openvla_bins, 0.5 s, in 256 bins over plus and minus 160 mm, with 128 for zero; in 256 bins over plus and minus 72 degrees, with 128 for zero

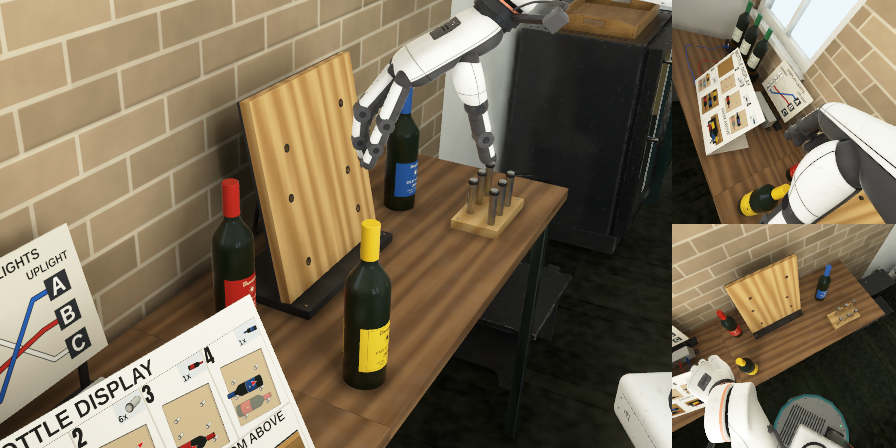R 124 -96 1133, -2 88 47, -100 3 -9, 136, tips 21 -15 175, 30 148 177, 6 149 178, -18 150 173, -40 147 146. Base. Camera 897, 2 -88 -47

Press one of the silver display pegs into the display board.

128 128 128 128 128 128 255 128 128 128 128 128 128 128 128 128 128 128 128 128 128 128 42 49 128
